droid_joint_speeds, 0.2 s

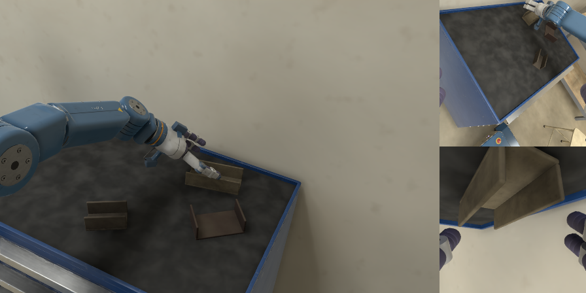R joints 112 2 45 -59 -38 -9, 839 -367 67, 57 -54 -62, 69 73 0, 101, tips 0 -60 146, 12 59 147, -12 59 147. L joints 172 22 93 31 -59 43, 576 187 341, 38 -70 -61, -56 -70 45, 126, tips 0 75 145, 12 -74 147, -12 -74 147. Torso joints 729. Camera 115 -682 684, 75 29 -59, 42 -90 8

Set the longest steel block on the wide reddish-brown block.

[-0.16, 0.03, -0.10, -0.06, 0.05, 0.06, 0.19, 0.000, 0.000, 0.000, 0.000, 0.000, 0.000, 0.000, 0.000, 0.000, 0.01, 0.01, 0.00, -0.01, 0.00, 0.00, 0.00, 0.000, 0.000, 0.000, 0.000, 0.000, 0.000, 0.000, 0.000, 0.000, 0.000]
